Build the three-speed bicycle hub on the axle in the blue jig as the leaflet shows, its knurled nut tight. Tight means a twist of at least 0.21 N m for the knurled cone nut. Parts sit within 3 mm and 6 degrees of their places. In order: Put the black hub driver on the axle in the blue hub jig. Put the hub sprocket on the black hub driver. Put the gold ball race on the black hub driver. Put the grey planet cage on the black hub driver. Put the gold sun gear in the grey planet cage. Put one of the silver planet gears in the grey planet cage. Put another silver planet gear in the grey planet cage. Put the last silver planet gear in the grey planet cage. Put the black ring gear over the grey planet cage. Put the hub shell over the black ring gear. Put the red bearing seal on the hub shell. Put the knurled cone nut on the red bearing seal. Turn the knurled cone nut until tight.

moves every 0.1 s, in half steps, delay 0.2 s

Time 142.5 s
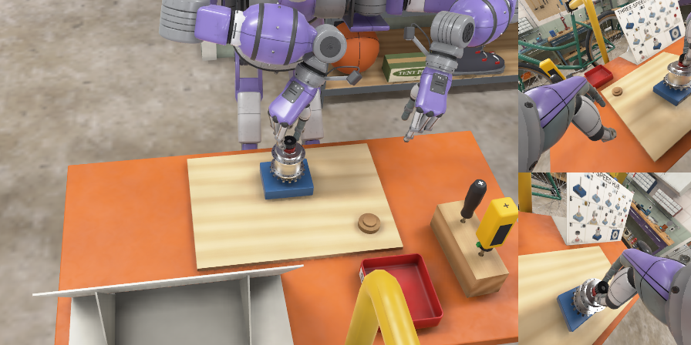C548 R524736485500600500426500432014t516527624i515567625m507544563r489542556e470680514 L589735496474597502508500600033t515487624i515420626m506456574r490460566e653706574

R498500501500392500500t500498500i500502500e404514523
R500500500502388499500t500497500i500503500
R500500500502388499500t500498500i500502500
R500500500499388498500t500498500m500499502r500499502e407544532
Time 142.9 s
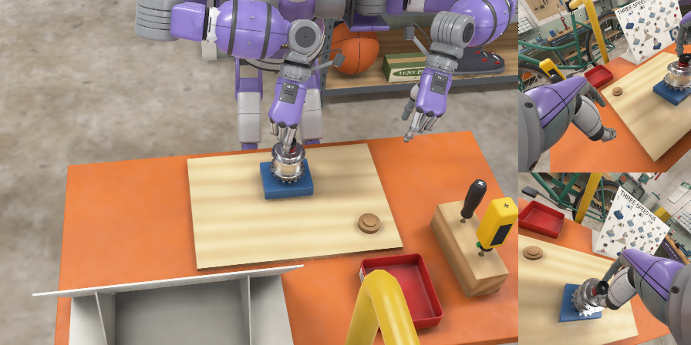C548 R524736485499600500480500402017t516524624i516569625m507544563r489542556e457681517 L589735496474596502508500600033t515487624i515420626m506456574r490460566e653706574

R498500501499388498500m500499506r500499505
R500500500501392497500m500500507r501498506
R499500498501398497500i499501500m500500506r501499506
R501500497501400497500m499500505r500499505
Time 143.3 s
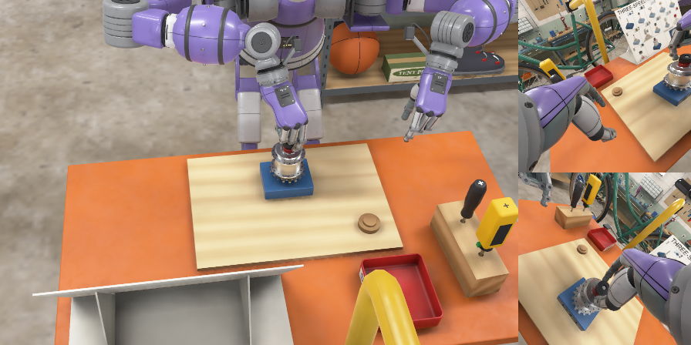C548 R524736485499600500557501418019t516522624i516571625m507543567r489541560e439690522 L589735496474596502508500600033t515487624i515420626m506456574r490460566e653706574

R499500498501400497500t499500500m499500504r500500503e506556481
R499500498501398497500
R500500500502392499500
R502500499500388500500m500500501
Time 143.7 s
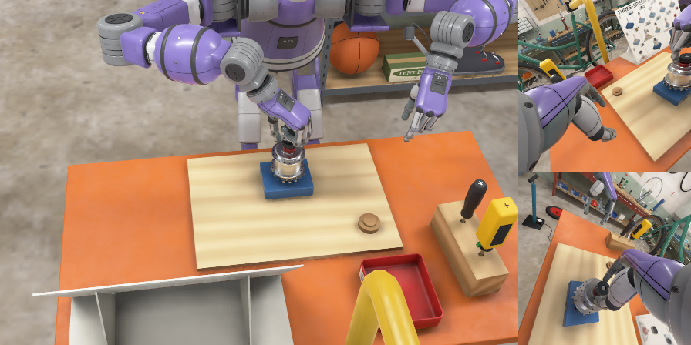C548 R524736485499600500597501478020t515522624i515572625m506543573r490540565e435700522 L589735496474597502508500600033t514487624i515420626m506456574r490460566e653706574

R503500501500402500500t500504500i500496500e567514462
R503500501502446499500t500505500
R500500500i500495500
Rt500499500i500495500
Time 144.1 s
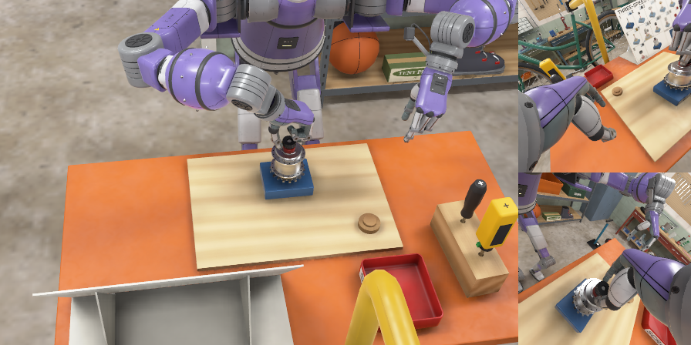C548 R525736485501600500588500547017t515524624i515570625m506543574r490540566e447707513 L589735496474597502508500600033t515487624i515420626m506456574r490460566e653706574

Ri500495500
Rt500504499i500496499
R500500500498520501500t501511498i501492498m500500498r500500498
R500502500498562501500t501516497i502487496m500500497r500500497
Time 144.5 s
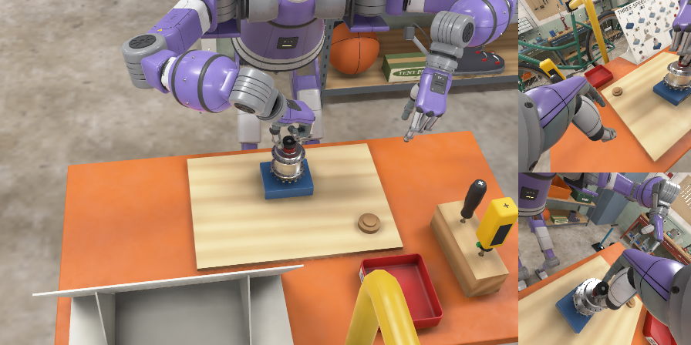C548 R525736485500600500587500549016t515524624i515567626m506543574r490540566e449707512 L589735496474597502508500600033t515487624i515420626m506456574r490460566e653706574

R498500501500596500500m500500497e433480538
R498500501500610500500i502487496m500500497r500500497
R500500500500608500500t504513496m500500497r500500497
R500500500499606498500t504513497m500500497e471456531
